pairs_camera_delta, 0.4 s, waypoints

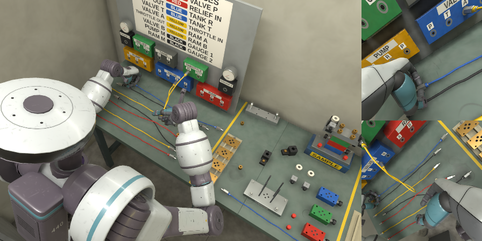R -108 -22 1382, -84 -7 54, 48 39 79, 15, tips 21 33 153, 23 83 155, 9 54 93. L -284 -220 1732, 1 57 82, -57 68 -46, 3, tips 24 -39 133, 27 -71 135, 9 -53 89. Base. Camera 2067, 2 -59 -80

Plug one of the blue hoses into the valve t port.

R: position x=+0 y=+0 z=+0 grip=-1 thumb thumb_x=+0 thumb_y=+0 thumb_z=+0 index index_x=+1 index_y=+0 index_z=+0 middle middle_x=+0 middle_y=+0 middle_z=+0 | L: position x=-1 y=-12 z=-18 grip=-3 thumb thumb_x=+1 thumb_y=-8 thumb_z=-2 index index_x=+1 index_y=+7 index_z=-2 middle middle_x=+0 middle_y=+0 middle_z=-5 | base forward=+0 left=+0 turn_left=+0.0
